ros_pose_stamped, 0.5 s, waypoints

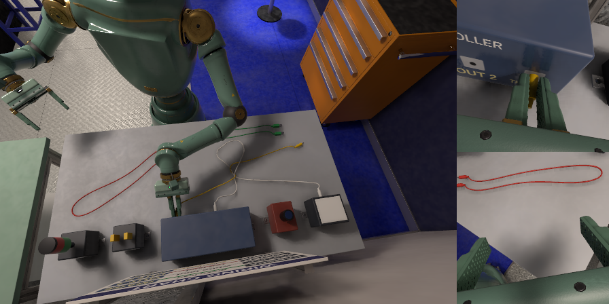R 433 -239 170, 41 72 -57, 87 -50 0, 105. L 665 261 54, 78 25 -57, 31 -95 1, 11. Base. Camera 731 427 840, -39 -3 -92, -17 98 4
right_pose: {position: {x: 0.4330, y: -0.2392, z: 0.1697}, orientation: {x: -0.766, y: -0.444, z: -0.401, w: 0.235}}
right_gripper: {position: 0.1045}
left_pose: {position: {x: 0.6647, y: 0.2610, z: 0.0542}, orientation: {x: -0.875, y: -0.143, z: -0.458, w: 0.067}}
left_gripper: {position: 0.0105}
base: {forward: 0.0000, left: 0.0000, turn_left: 0.000}

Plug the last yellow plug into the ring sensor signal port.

right_pose: {position: {x: 0.4868, y: -0.1576, z: 0.1479}, orientation: {x: -0.740, y: -0.487, z: -0.386, w: 0.256}}
right_gripper: {position: 0.0498}
left_pose: {position: {x: 0.6524, y: 0.2576, z: 0.0647}, orientation: {x: -0.874, y: -0.151, z: -0.456, w: 0.069}}
left_gripper: {position: 0.0334}
base: {forward: -0.0001, left: 0.0000, turn_left: 0.000}
